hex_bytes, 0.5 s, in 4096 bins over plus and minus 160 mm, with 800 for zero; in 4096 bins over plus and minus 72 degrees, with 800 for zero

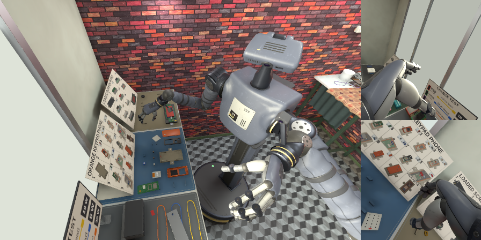R -205 812 774, -27 96 -2, -88 -25 -41, 61, tips 15 9 124, 24 84 126, 6 84 125, -10 41 66, -21 39 59. L 123 396 166, -92 38 -7, 7 35 93, 96, tips 15 12 123, 21 -106 124, 4 -106 125, -13 -107 122, -28 -104 102. Base. Camera 1805, 1 72 69, 100 -1 0

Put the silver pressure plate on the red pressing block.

C4EBAA77E7A384E6F05E8800800800800800800800800800800800800800800800800800800800800800000800800800800800800800800800800800800800800800800800800
